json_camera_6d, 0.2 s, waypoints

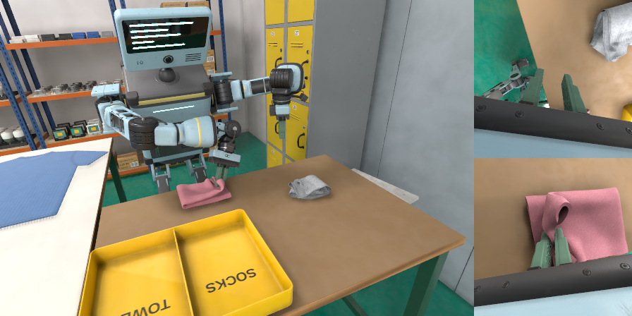R -64 97 972, -18 98 -11, -88 -21 -43, 8. L 174 -94 1012, 8 90 43, -8 44 -90, 30. Base. Camera 1333, -6 -90 -43
{"right": {"position": [-0.064, 0.097, 0.972], "rotation": [0.440, -0.018, -0.898, -0.880, -0.206, -0.428], "gripper": 0.008}, "left": {"position": [0.174, -0.094, 1.012], "rotation": [0.994, -0.035, -0.102, -0.076, 0.438, -0.896], "gripper": 0.030}, "base": [0.000, 0.000, 0.000]}

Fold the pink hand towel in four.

{"right": {"position": [-0.065, 0.097, 0.972], "rotation": [0.438, -0.026, -0.899, -0.882, -0.206, -0.424], "gripper": 0.005}, "left": {"position": [0.174, -0.095, 1.012], "rotation": [0.994, -0.035, -0.102, -0.076, 0.437, -0.896], "gripper": 0.030}, "base": [0.000, 0.000, 0.000]}
